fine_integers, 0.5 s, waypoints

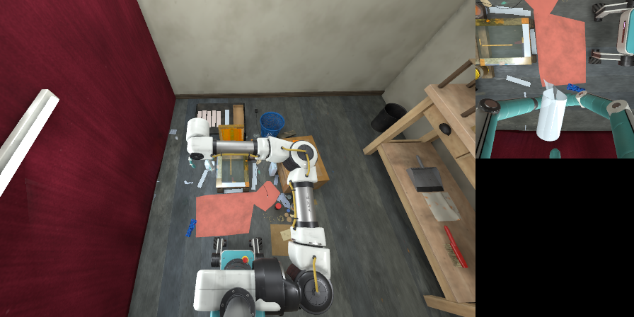R 516 141 969, 1 0 -100, -87 50 -1, 48, tips 0 -7 200, 6 4 200, -66 39 200. Base. Head 0 62. Camera 137 1 1768, 47 0 -88, 0 -100 0
51617,14131,96854,-15758,27117,-59,4813,0,-686,19996,638,437,19951,-6627,3881,19977,0,0,0,23,10832

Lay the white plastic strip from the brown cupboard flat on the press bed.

51957,14151,96593,-15775,27143,7,4660,0,-575,19958,571,324,19915,-6643,3899,19975,10331,542,2,44,10834
